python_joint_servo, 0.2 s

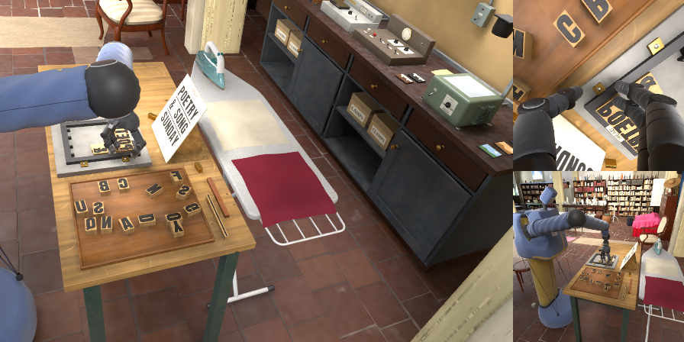R joints 108 19 -111 110 -70 10 41, 679 14 940, 0 1 -100, -75 66 0, 53, tips 0 -39 177, 15 37 178, -15 37 178. Torso joints 678. Base. Camera 506 -1172 1917, 40 65 -64, 91 -38 18
arm.servo_j([1.881, 0.333, -1.942, 1.921, -1.218, 0.182, 0.723])
arm.gripper.move(0.053)
arm.move_thumb(0.000, -0.039, 0.177)
arm.move_index(0.015, 0.037, 0.178)
arm.move_middle(-0.015, 0.037, 0.178)
torso.move(0.678)
base.move(0.000, 0.000, 0.000)

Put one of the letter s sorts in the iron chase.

arm.servo_j([1.883, 0.396, -1.970, 1.855, -1.226, 0.193, 1.015])
arm.gripper.move(0.054)
arm.move_thumb(0.000, -0.038, 0.177)
arm.move_middle(-0.015, 0.038, 0.178)
